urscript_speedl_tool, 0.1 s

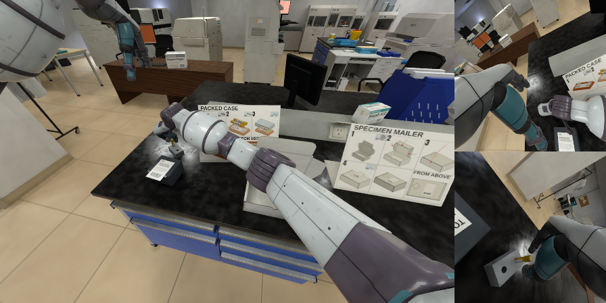R -311 529 689, 12 90 41, -96 -1 29, 17, tips 21 32 153, 23 84 155, 9 54 93. L -279 135 544, 0 100 0, 9 0 -100, 119, tips 22 14 152, 30 -130 154, 6 -130 154. Base. Camera 623, 0 67 74, 100 0 0

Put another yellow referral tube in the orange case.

speedl(in_tool([0.000, 0.000, 0.000, 0.00, 0.00, 0.00]), a=5) # right
rq_move(224) # right
set_thumb([-0.001, 0.030, 0.000]) # right
set_index([0.000, -0.021, 0.000]) # right
set_middle([0.000, 0.000, 0.000]) # right
speedl(in_tool([0.000, 0.000, 0.000, 0.00, 0.00, 0.00]), a=5) # left
rq_move(0) # left
set_thumb([0.000, 0.000, 0.000]) # left
set_index([0.000, 0.000, 0.000]) # left
set_middle([0.000, 0.000, 0.000]) # left
set_base([0.000, 0.000, 0.00])
